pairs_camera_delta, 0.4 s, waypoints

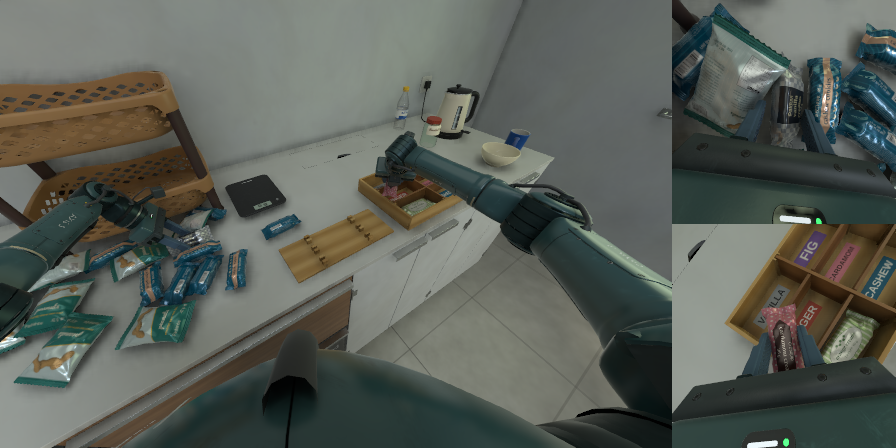R 185 -146 738, 14 12 98, 98 16 -16, 36. L -439 46 650, 45 49 75, 41 63 -66, 50. Base. Head -8 44. Camera 1433, 0 -72 -69

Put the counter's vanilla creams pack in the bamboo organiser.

R: position x=-1 y=+0 z=+1 rotation rx=-0.1 ry=+0.0 rz=+0.0 grip=-1 | L: position x=-1 y=+7 z=+7 rotation rx=+0.4 ry=-0.4 rz=+0.4 grip=-6 | base forward=+0 left=+0 turn_left=+0.0
